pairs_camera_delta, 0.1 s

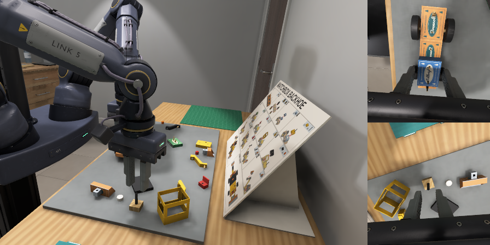R -101 129 479, -7 93 35, -91 -21 36, 26. L -177 56 701, -7 94 34, 98 14 -18, 51. Base. Camera 369, 7 -94 -35

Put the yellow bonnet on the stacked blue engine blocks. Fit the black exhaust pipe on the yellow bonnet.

R: position x=+0 y=+0 z=+0 rotation rx=+0.0 ry=+0.0 rz=+0.0 | L: position x=+3 y=-16 z=-5 rotation rx=+0.0 ry=-0.5 rz=-0.2 | base forward=+0 left=+0 turn_left=+0.0
